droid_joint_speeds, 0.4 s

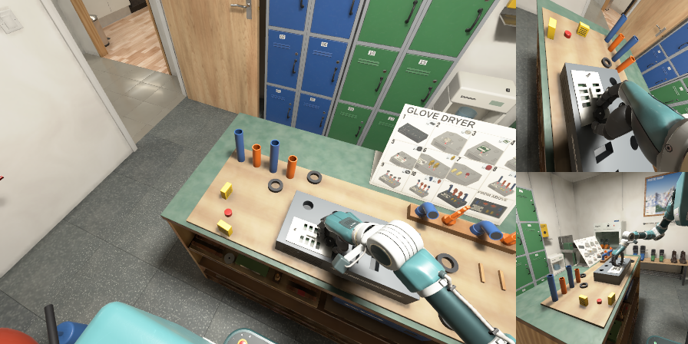R joints 25 45 -52 117 41 -59 7, 429 -58 105, 0 -2 -100, 65 76 -2, 34, tips 15 23 124, 24 71 125, 7 72 126, -10 40 66, -21 39 59. Torso joints 877. Base. Camera 121 25 732, 56 25 -79, 40 -92 0

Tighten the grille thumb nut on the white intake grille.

[0.62, -0.10, -0.38, -0.62, 1.58, -0.33, -2.36, 0.65, 0.000, 0.000, 0.000, 0.000, 0.000, 0.000, 0.000, 0.000, 0.000, 0.000, 0.000, 0.000, 0.000, 0.000, 0.000, -0.003, 0.000, 0.000, 0.000]
